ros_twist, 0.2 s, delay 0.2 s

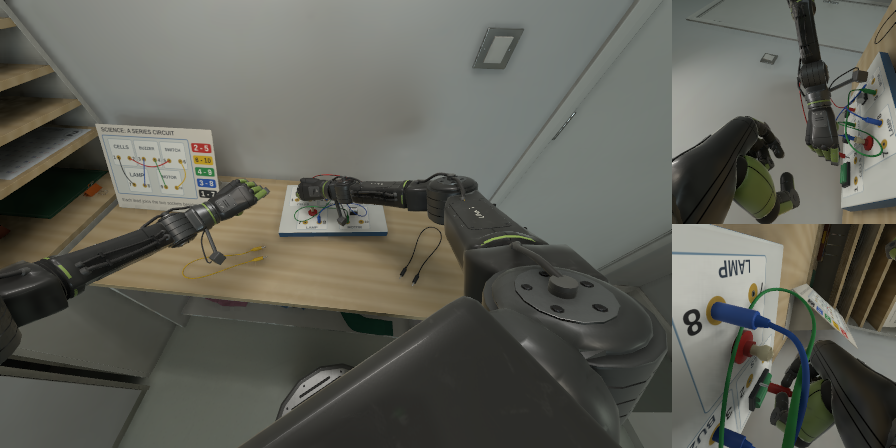R 696 -261 76, 81 -25 -52, 30 95 0, 1, tips 18 34 107, 19 56 108, 7 45 65, -10 42 57, -22 41 52. L 614 -80 190, 60 -58 -55, 25 79 -57, 10, tips 18 -29 106, 18 -65 107, 7 -43 74, -10 -40 67, -21 -39 60. Base. Head -29 50. Camera 92 -39 641, 56 -31 -77, -49 -87 0

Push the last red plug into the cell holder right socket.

right_twist: {linear: {x: 0.005, y: -0.004, z: -0.023}, angular: {x: 0.03, y: 0.02, z: 0.01}}
right_gripper: {position: 0.000}
right_thumb: {thumb_x: 0.000, thumb_y: 0.000, thumb_z: 0.000}
right_index: {index_x: 0.000, index_y: 0.000, index_z: 0.000}
right_middle: {middle_x: 0.000, middle_y: 0.000, middle_z: 0.000}
right_ring: {ring_x: 0.000, ring_y: 0.000, ring_z: 0.000}
right_little: {little_x: 0.000, little_y: 0.000, little_z: 0.000}
left_twist: {linear: {x: 0.000, y: 0.000, z: 0.000}, angular: {x: 0.00, y: 0.00, z: 0.00}}
left_gripper: {position: 0.010}
left_thumb: {thumb_x: 0.000, thumb_y: 0.000, thumb_z: 0.000}
left_index: {index_x: 0.000, index_y: 0.000, index_z: 0.000}
left_middle: {middle_x: 0.000, middle_y: 0.000, middle_z: 0.000}
left_ring: {ring_x: 0.000, ring_y: 0.000, ring_z: 0.000}
left_little: {little_x: 0.000, little_y: 0.000, little_z: 0.000}
cmd_vel: {linear: {x: 0.000, y: 0.000}, angular: {z: 0.00}}
head: {pan: 0.00, tilt: 0.00}
